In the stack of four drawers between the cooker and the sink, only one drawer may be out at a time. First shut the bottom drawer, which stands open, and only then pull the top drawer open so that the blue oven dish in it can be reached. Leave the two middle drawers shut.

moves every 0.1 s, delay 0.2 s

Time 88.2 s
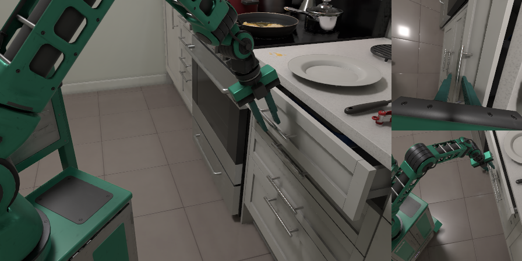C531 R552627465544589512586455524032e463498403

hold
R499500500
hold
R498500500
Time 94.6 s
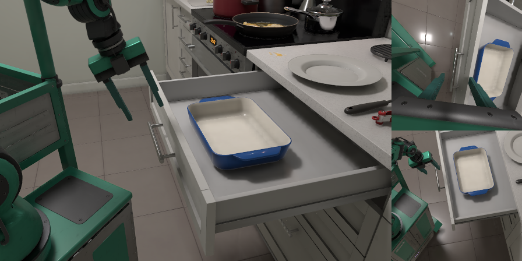C531 R463601439533594509590466526075e407468364

done
